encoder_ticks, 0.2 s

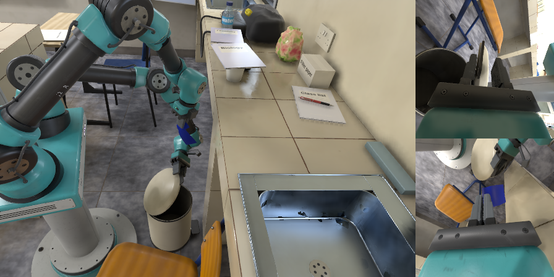R joints -26 50 106 -14 44 104, 536 -3 852, -22 5 -97, 88 44 -17, 2. L joints 9 94 65 53 72 -104, 528 10 529, -31 -93 -19, -66 7 75, 31. Camera 349 -795 1491, 27 70 -66, 95 -30 7
1753,2612,3259,1891,2546,3229,2,2145,3117,2793,2646,2863,864,31

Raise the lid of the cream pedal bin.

1766,2663,3283,1827,2498,3246,4,2142,3059,2915,2653,2809,712,31
